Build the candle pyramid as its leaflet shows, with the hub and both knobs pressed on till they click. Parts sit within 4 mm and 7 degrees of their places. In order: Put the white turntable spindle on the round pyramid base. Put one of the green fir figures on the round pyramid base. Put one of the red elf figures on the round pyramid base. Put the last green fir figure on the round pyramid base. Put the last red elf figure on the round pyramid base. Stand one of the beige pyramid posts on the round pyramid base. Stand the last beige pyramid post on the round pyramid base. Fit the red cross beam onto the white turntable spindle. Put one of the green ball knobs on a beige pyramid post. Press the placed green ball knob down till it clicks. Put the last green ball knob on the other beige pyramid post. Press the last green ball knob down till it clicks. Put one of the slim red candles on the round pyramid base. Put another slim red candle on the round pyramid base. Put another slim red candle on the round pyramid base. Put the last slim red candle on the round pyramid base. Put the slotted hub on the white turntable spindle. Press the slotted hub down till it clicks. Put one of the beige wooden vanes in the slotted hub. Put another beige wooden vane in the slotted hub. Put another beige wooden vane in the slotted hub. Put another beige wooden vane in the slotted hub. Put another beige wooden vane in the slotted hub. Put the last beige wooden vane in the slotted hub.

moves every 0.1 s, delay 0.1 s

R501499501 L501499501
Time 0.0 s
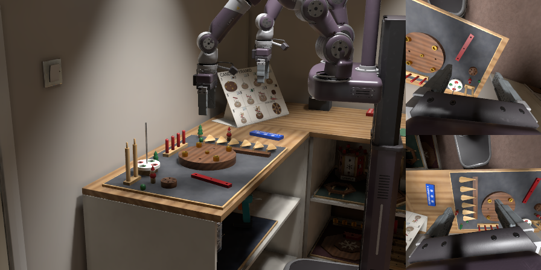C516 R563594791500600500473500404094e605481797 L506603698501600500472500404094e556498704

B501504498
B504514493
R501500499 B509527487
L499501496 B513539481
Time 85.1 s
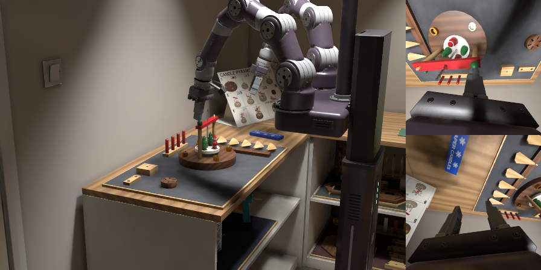C516 R557620858465594500501500400056e596520809 L497626756487598512435500424000e536517716

hold
L501513497
L501508497
L501503497
L501499498
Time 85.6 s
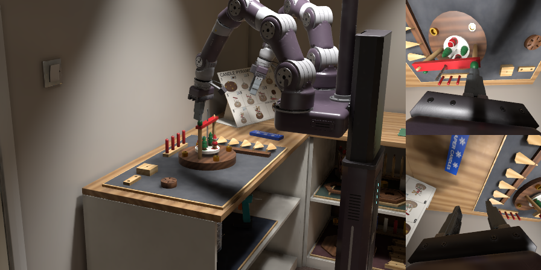C516 R557620858466594500501500400056e596521809 L497626756487598512435500424000e536517716

L501496498
hold
hold
hold
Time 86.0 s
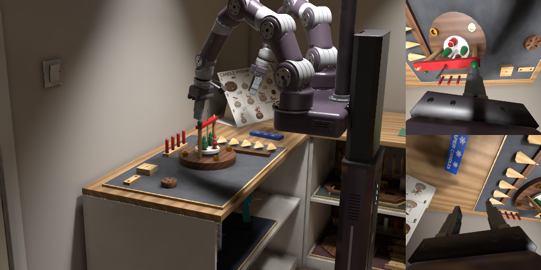C516 R557620858466594500501500400056e597521809 L497625756487599511435500424000e536516715

hold
R494503497500500499500 L500492497
R486508494500502498497 L499485492500500500514
R474515489500504498500 L497486475499500498500
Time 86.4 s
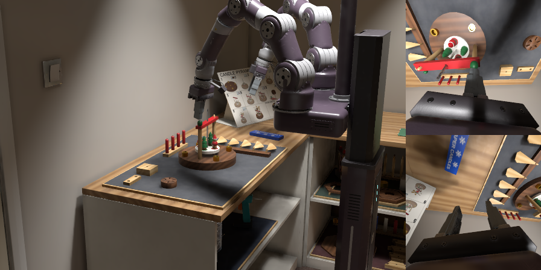C516 R556621858466594500501500400056e596521809 L497624755487599511435500424000e537515714

R463522485500505497495 L495493457497500496529
R456527482500506496500 L493498445496500496500
R453529482501506496497 L492501440496500496514
R452530481501507497500 L493503440496500495500
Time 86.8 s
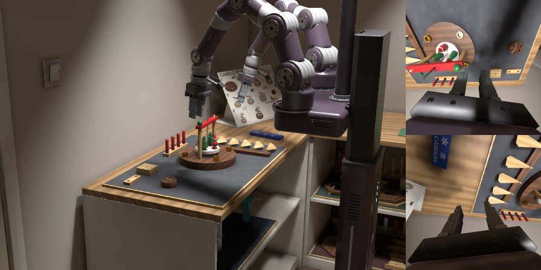C516 R541630852471596501494499400050e585526810 L495620740491599508435501424029e536511706

R452530481500507497497 L494503442495500495510
R452530482500507497500 L495502448495500496500
R452529482500507497500 L496502457496500497504
R453529482499506497500 L497501469497500498500
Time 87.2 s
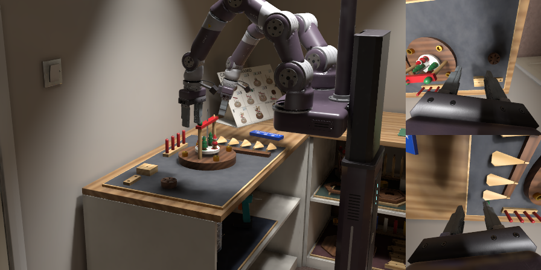C516 R520644845477597504484500401044e569538808 L492621716498600503435501424053e532509695

R455530482499506497496 L498500480
R465530486500505498500 L500500490
R476528490500504499500
R488523495 L501499499
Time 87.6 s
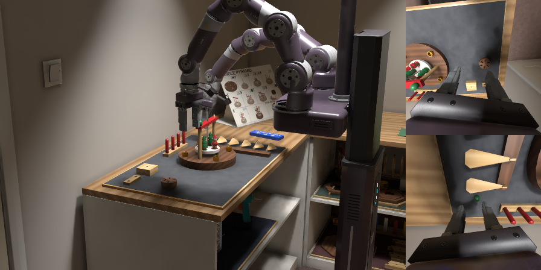C516 R502657838483598504475500403040e555555804 L491622707500600501435501424057e531509691

R496516499
R500508499
R501502499
hold
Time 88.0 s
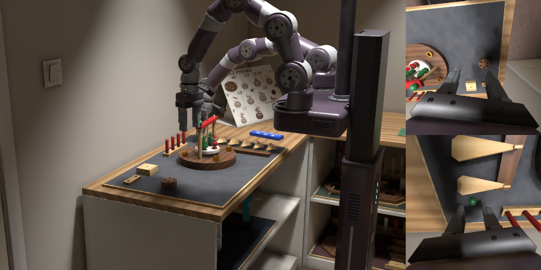C516 R498665836484599504474500404040e553564804 L491622707500600500435500424057e531509691

hold
R501507500
R501515501
R501516501
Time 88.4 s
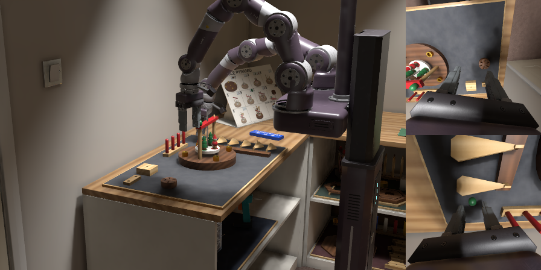C516 R498666836483599504474500404040e553565804 L491622707500600500435500424057e531509691

R500513500
R501507499
hold
hold
